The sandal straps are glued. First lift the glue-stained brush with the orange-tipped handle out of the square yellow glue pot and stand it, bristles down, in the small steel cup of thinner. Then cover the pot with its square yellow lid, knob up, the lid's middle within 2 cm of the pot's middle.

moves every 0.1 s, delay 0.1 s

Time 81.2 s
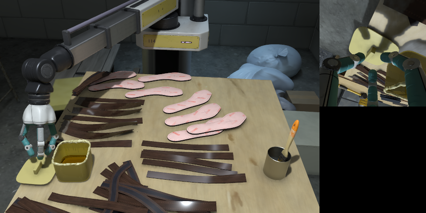C535 R408663424496590456600500490034t500475647i522512647m478512647e422606473

hold
hold
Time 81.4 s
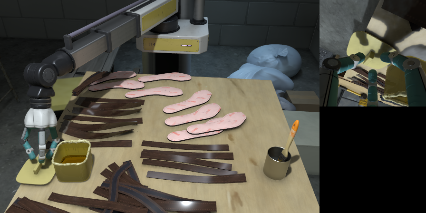C535 R408665424496589455600500490034t500475647i522512647m478512647e422610474

hold
hold
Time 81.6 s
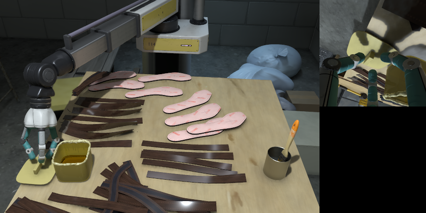C535 R408665424496589455600500490034t500475647i522512647m478512647e422610474

R500502496503500500500
R499505491506500500500t500502500i498499500m502499500
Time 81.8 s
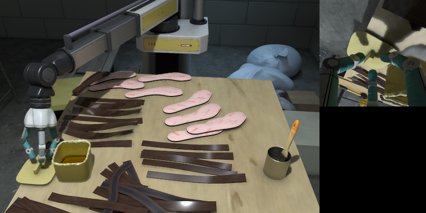C535 R408665424496589455600500490034t500475647i522512647m478512647e422610474

R499507487509500499500t500504498i496498498m505497498
R498507487510500499500t500502500i498499500m502499500
